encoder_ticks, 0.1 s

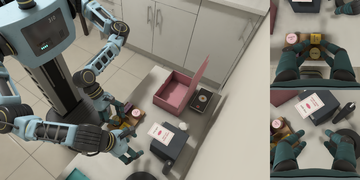R joints 64 25 -42 61 70 -76 55, 674 -152 102, 34 46 -82, 82 -57 1, 52, tips 19 -34 131, 19 34 131, -19 34 131, -19 -34 131. L joints 72 1 -84 85 -146 88 -8, 539 -82 66, 62 1 -79, 0 -100 -1, 23, tips 19 20 131, 19 -20 131, -19 -22 132, -19 22 132. Torso joints 586. Base. Camera 824 -335 755, -36 49 -80, 82 57 -2
2773,2329,1567,2737,2840,1179,2674,52,19,-34,131,19,34,131,-19,34,131,-19,-34,131,2868,2063,1088,3014,384,3053,1954,23,19,20,131,19,-20,131,-19,-22,132,-19,22,132,586,0,0,2048

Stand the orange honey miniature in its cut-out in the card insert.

2773,2330,1567,2736,2840,1179,2673,52,19,-34,131,19,34,131,-19,34,131,-19,-33,131,2865,2063,1087,3013,382,3049,1954,24,19,20,131,19,-20,131,-19,-12,129,-19,12,129,586,0,0,2048
